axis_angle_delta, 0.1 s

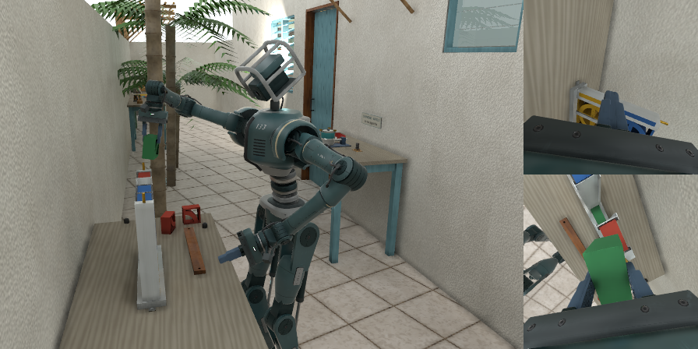R 480 -230 527, 13 0 -99, 90 -42 12, 48. L 403 345 232, 91 -24 -34, 33 -10 94, 0. Base. Camera 850 1511 865, -43 -86 -27, -89 45 0

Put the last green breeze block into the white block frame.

right position: 3.1 5.4 1.2; rotation: -0.10 0.44 0.89 9.0; gripper: 3.8
left position: 0.0 0.0 0.0; rotation: -0.73 -0.41 -0.55 0.1
base: 0.0 0.0 0.0
